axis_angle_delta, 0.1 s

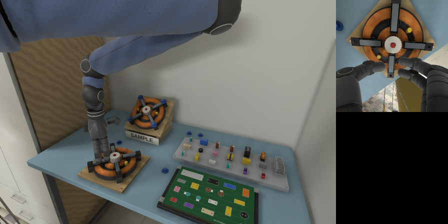R 475 -135 79, -2 0 -100, -57 -82 1, 30, tips 0 -27 159, 15 25 160, -15 25 160. Base. Camera 87 -697 583, 76 48 -44, 54 -84 1

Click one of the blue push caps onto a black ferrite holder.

position: 3.4 -2.5 0.2; rotation: 0.16 -0.08 0.98 0.5; gripper: 3.9; thumb: 0.0 -0.5 0.0; index: 0.0 0.5 0.0; middle: 0.0 0.5 0.0
base: 0.0 0.0 0.0
